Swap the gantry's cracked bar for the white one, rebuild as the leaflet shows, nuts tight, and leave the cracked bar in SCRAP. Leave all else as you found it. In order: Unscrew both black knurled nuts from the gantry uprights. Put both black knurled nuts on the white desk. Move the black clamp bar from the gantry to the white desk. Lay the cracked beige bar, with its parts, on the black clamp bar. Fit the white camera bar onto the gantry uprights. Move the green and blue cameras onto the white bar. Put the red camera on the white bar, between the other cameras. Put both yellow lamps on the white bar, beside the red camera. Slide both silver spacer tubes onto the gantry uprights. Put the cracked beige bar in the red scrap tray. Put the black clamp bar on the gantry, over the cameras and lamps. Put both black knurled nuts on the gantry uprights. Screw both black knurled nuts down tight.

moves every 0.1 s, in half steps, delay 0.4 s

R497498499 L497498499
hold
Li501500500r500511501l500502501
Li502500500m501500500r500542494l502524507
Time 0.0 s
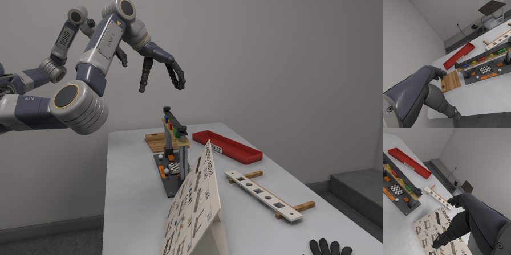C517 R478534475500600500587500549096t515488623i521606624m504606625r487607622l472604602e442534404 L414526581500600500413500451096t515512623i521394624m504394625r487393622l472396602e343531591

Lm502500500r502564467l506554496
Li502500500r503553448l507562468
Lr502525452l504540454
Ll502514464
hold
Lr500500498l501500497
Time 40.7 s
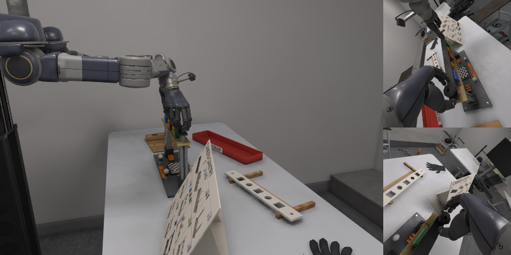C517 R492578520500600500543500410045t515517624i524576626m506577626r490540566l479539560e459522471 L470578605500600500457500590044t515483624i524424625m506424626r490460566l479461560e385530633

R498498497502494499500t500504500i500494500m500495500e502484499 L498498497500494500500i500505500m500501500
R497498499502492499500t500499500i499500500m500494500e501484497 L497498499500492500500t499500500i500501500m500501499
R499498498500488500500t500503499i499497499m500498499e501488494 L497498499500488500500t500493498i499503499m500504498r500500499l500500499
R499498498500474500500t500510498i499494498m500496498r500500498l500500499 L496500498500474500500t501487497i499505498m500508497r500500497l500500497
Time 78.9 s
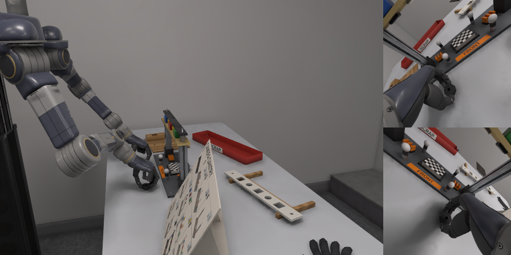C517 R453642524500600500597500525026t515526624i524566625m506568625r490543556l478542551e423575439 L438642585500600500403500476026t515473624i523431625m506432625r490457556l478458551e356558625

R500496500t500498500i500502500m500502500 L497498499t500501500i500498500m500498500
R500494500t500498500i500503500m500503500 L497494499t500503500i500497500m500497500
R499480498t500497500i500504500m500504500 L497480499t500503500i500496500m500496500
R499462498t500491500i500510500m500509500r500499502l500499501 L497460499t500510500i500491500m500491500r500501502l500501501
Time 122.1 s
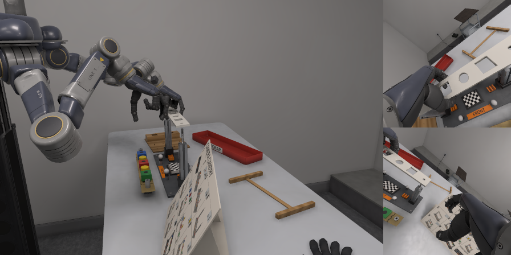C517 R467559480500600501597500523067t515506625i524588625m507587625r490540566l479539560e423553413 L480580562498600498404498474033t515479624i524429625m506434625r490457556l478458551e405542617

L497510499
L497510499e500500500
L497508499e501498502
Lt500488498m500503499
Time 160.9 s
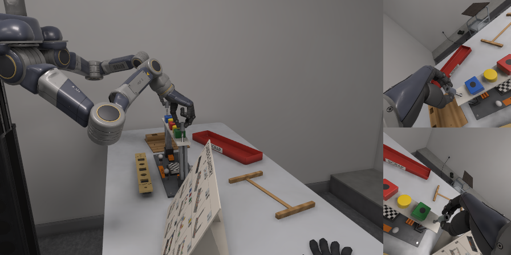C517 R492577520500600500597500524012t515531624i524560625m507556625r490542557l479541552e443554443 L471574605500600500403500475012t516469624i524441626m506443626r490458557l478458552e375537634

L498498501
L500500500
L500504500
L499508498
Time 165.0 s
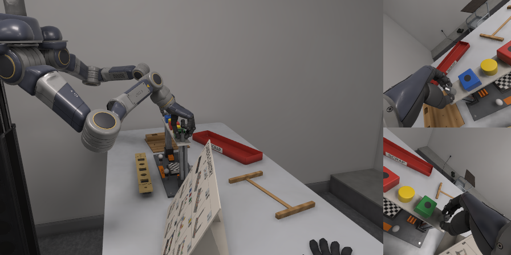C517 R492588520500600500597500525015t516529625i524561625m506557625r490542557l479541552e439558442 L470588606500600500403500475016t516471625i523439625m506441625r490458557l478458552e373543633

R484428458501502502500r500500505l500500502e510470475 L463468426500502500500t500517500r500500502l500500503e517486501
R473446427l500500502 L455492410t500509499r500500502l500500502e520502494
R464462409r500500502 L450508403r500500502
R460474404500502500500r500500502l500500502 L451516405r500500502
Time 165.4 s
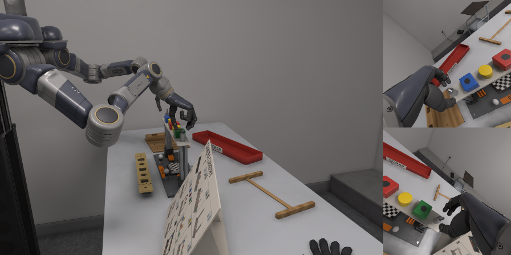C517 R492577519500600500597500525031t516523625i524569625m506568625r490540561l479540555e442555442 L468579602500600500403500475046t515485625i523424626m506424626r490459561l479460555e374541633

R462478403 L455532410r500500502l500500501
R462478403l500500502e448508436 L459548419500502500500r500500502e529532476
R461478406e445506438 L463566433e518534473
R461480406498502501500e440508446 L470580443l501501501e508542473
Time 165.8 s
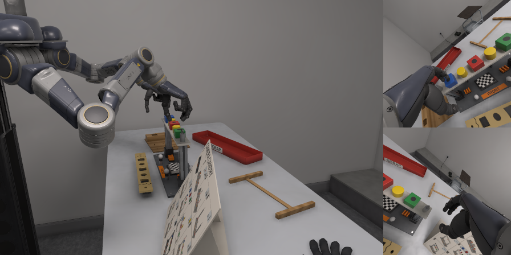C517 R486566503500600501597500524031t515524624i524570625m506569625r490540565l478540557e440552433 L459578583501600500403501476073t515497624i523409626m506409625r490459563l478460558e377540633

R461478406e437510453 L475588454r500501501e500546474
R461478406e435508457 L480594466e493544476
R465480415l501499501 L482598469500502500500e491542475
R470484429498502501500 L482596469e492540474
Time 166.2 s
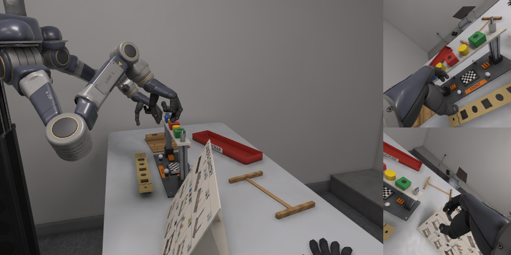C517 R479561482500600500597500523031t515524624i524570625m506569625r490540566l478540559e428555419 L451590567501600500403501476073t515497624i523409626m506409625r490459565l478460559e383548628

R479488449 L484586472e493534476
R487492470 L487572477
R494496487 L490552485
R496498498 L492532491
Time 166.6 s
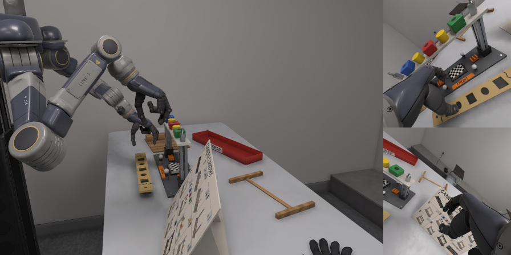C517 R471557463500600500597500522031t515524624i524570625m506569625r490540566l479539559e414557409 L447611558500600501403501477073t515497624i523409626m506409625r490460566l479461559e382557622

L495514496
hold
hold
hold
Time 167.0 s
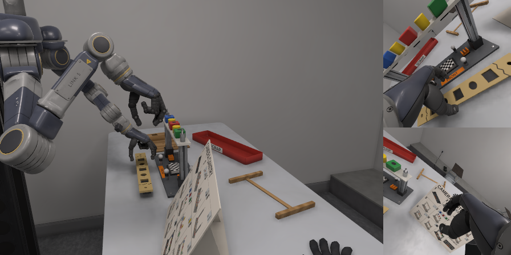C517 R469556457500600500598500522031t515524624i524570625m506569625r490540566l479539560e408557406 L445625554500600501403501477073t515497624i523409626m506409625r490460566l479461559e381564617

hold
L499498503
R497500502 L501498504
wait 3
L496526501498502501500t500490500i500508500m500508500
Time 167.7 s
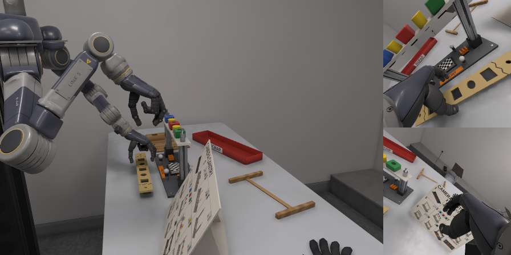C517 R469556457499600500598501522031t515524624i524570625m506569625r490540566l479539560e408557406 L445626553501600500403501477073t515497624i523409626m506409625r490460566l479461559e381565616

L494552502t500487500i500511500m500512500
R498498501 L494560502t500487500i500511500m500512500
L496554501500500500500t500489500i500511500m500511500e499512488
L497540499t500497500i500501500m500501500
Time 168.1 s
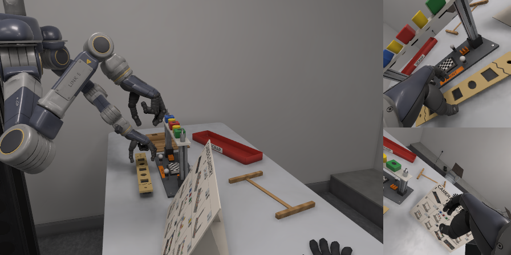C517 R469556457499600499598501522031t515524624i524570625m506569625r490540566l479539560e408557406 L445626554501600500403501478073t515497624i523409626m506409625r490460566l479461559e381564616

L497524499t500493499i500502499m500503499r500499498l500500498
Lt501487498i500503499m500504498r500500497
L498502501t501486498i500507499m500508498r500500497l501500497
Li499508499m500507499r500500497l501499497
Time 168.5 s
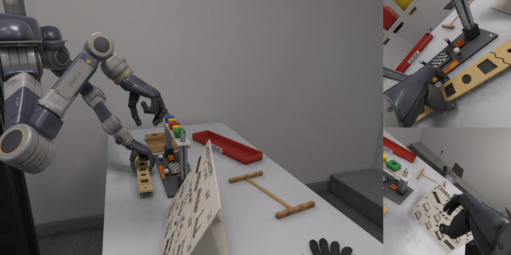C517 R469556457500600500598501522031t515524624i524570625m506569625r490540566l479539560e409557406 L445638554500600500402500478049t515485624i524422626m506422626r490460566l479461559e379567614

Lt500490498i499510499m500506499r500500497
Lt500490498i499510499r500500497l500500498
L498496501t500489498r500500497l500500498
L498492501t501488498l500500498
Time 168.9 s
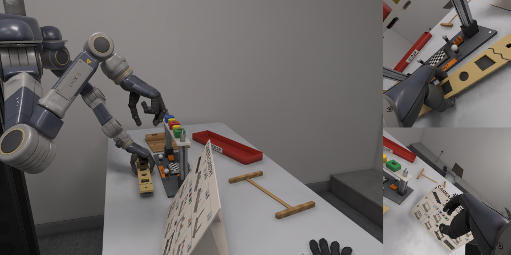C517 R469556457499600500598501522031t515524624i524570625m506569625r490540566l479539560e409557406 L444641554500600500402500478038t516477623i524423625m506426624r490460563l479461557e379568614

L498488501m500503500r500499497l500499498
L498482501
L498478501
L497480499t502491499i499506500m500501500r500499499l500499498
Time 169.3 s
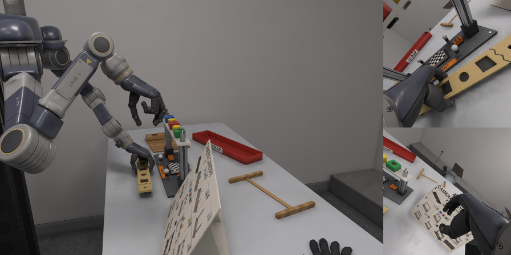C517 R469556457499600499598501522031t515524624i524570625m506569625r490540566l479539560e409557406 L444641554500600500402500478036t514478624i524425625m506428624r490460560l479460554e379568614

L497486499t502493499i499505500m500499500r500499499
Lt502495500i499504500m500498501
L498496501t502497500m500498501r499499500l501500500
Lt502499500i500504500m500498501r500499501l501500502
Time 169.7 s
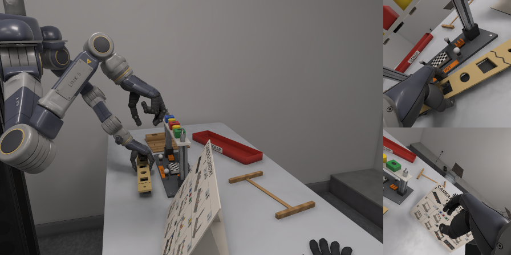C517 R469556457499600499598501522031t515524624i524570625m506569625r490540566l479539560e409557406 L444637554500600500402500478035t514477624i524425625m506430624r490459557l478459552e379567615

Lt501499500i500503500m500499500r500500502l501501503
L498496501t500498499i500504499m500500499r500501503l500501503
L498482501t500492499i500506499m500503499
L498462501t501486497i499508498m500505498r499500500l500499500
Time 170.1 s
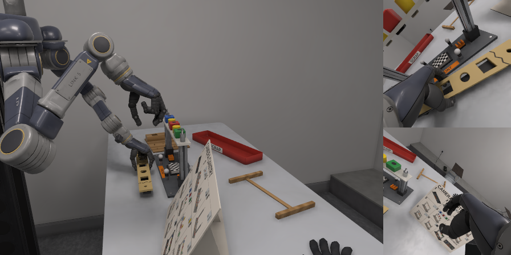C517 R469556457499600500598501522031t515524624i524570625m506569625r490540566l479539560e409557406 L444636554500600500402500478037t515478624i523424626m506428625r490458557l478459551e379567615

L498438501i499507499m500505499r500499498l500499498e512482514
L499420498t501486497i499508499m500505499e516478513
L499408498i499509499m500503500r500499498e516476513
L498402501r500499498l500500499e518476512
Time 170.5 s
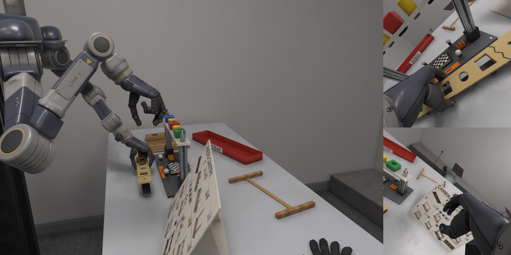C517 R469556457499600500598501522031t515524624i524570625m506569625r490540566l479539560e409557406 L444633554500600500402500478037t515479624i524425625m506428625r490459560l478460554e379566615

L498400501e521478510
L498400501e525478505
L498400501e530478502
L498400501e536476500
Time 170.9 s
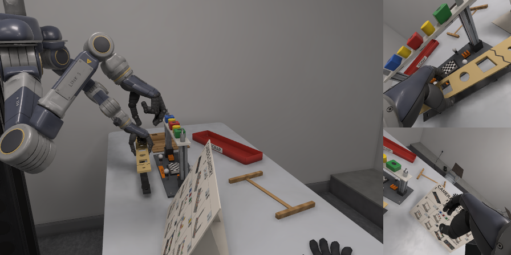C517 R469556457499600499598501522031t515524624i524570625m506569625r490540566l479539560e409557406 L444616554500600500402500478033t515477624i524426625m506431624r490458557l478459552e381562618

L499402498e542472498
L499404498e544468495
L498414501e542468494
L498428501e536472493
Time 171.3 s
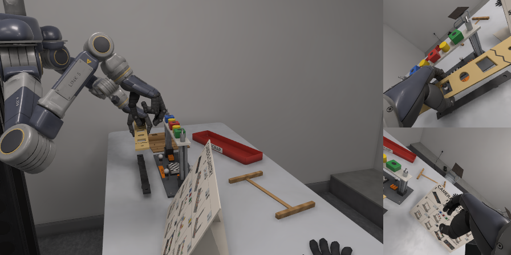C517 R469556457499600499598501522031t515524624i524570625m506569625r490540566l479539560e408557406 L444594554500600500402500478033t515477624i523426625m506431624r490457556l478459551e386557620

L498448501e527478494
L497466499
L497484499
hold
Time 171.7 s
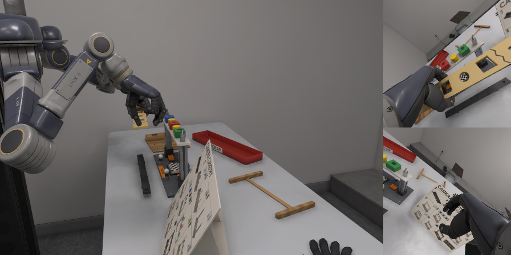C517 R469556457499600499598501522031t515524624i524570625m506569625r490540566l479539560e408557406 L445574554500600500402500478033t515477624i523426625m506431624r490457556l478459551e395551619

hold
hold
Lt503487498m500501500
hold
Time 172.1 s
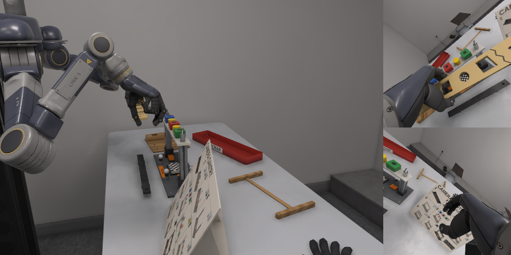C517 R469556457499600500598501522031t515524624i524570625m506569625r490540566l479539560e408557406 L445568554500600500402500478033t515477624i523426625m506431624r490457556l478459551e400547618

L498500501
hold
hold
hold
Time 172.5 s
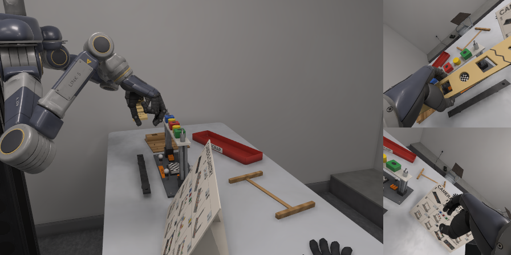C517 R469556457499600499598501522031t515524624i524570625m506569625r490540566l479539560e408557406 L445568554500600500402500478033t515477624i523426625m506431624r490457556l478459551e400547618

B501502496
B504510486
B509520471
R497498507500500500500 B514530457
